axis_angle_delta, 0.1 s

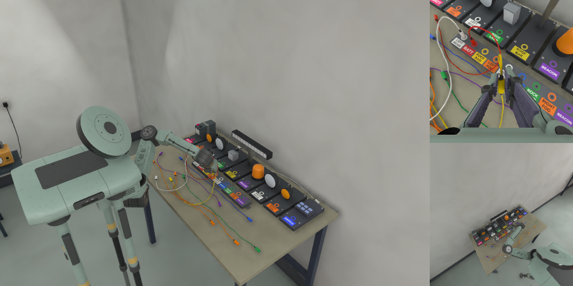R 698 -21 137, 49 36 -80, 59 -81 0, 12. Base. Camera -169 -1246 1301, 49 68 -55, 81 -59 -1

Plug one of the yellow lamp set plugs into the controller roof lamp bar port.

position: 2.1 5.1 -0.1; rotation: 0.52 -0.77 -0.37 6.8; gripper: 0.0
base: 0.0 0.0 0.0
